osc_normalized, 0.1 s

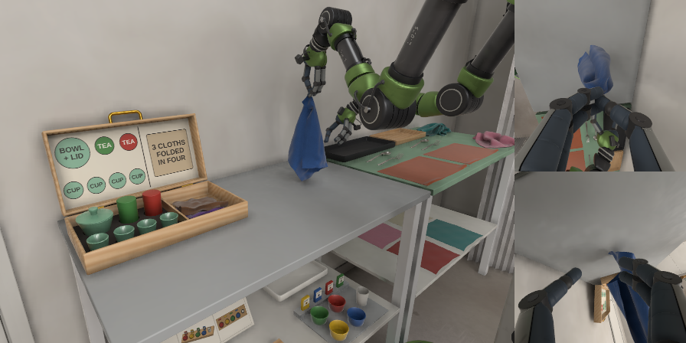R 648 -147 980, 0 68 -73, -97 17 16, 53, tips 0 -36 146, 12 34 146, -12 34 146. L 600 43 1185, 15 -7 -99, 98 -10 16, 0, tips 0 1 144, 12 -5 147, -12 -2 146. Base. Camera -183 898 1290, 74 -58 -32, -62 -78 -1

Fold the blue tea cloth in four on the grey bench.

[-0.001, -0.017, -0.004, -0.006, 0.004, -0.002, 0.16, 0.000, 0.000, 0.000, 0.000, 0.000, 0.000, 0.000, 0.000, 0.000, -0.031, -0.037, 0.003, -0.004, -0.010, -0.018, 1.00, 0.000, 0.000, 0.000, 0.000, 0.000, 0.000, 0.000, 0.000, 0.000, 0.000, 0.000, 0.000]
